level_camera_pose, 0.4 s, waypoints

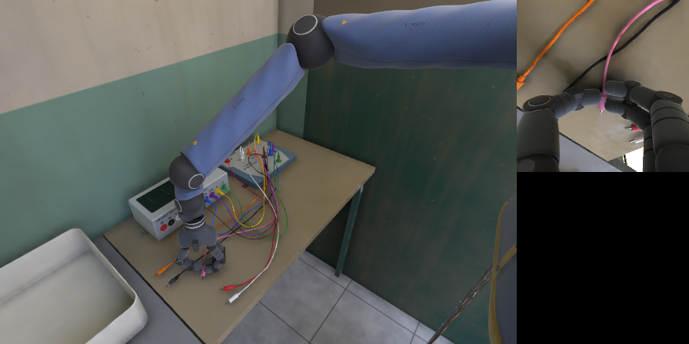R -188 770 532, 1 99 -10, 100 0 10, 3, tips 0 -13 158, 15 11 159, -15 13 160. Base. Camera 778, -1 60 80, 100 2 0
R453693383501599490600500510003t500500500i500500500m500500500 B500500500

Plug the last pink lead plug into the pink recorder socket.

R453682384501599489600498493000t500507496i500496498m500492496
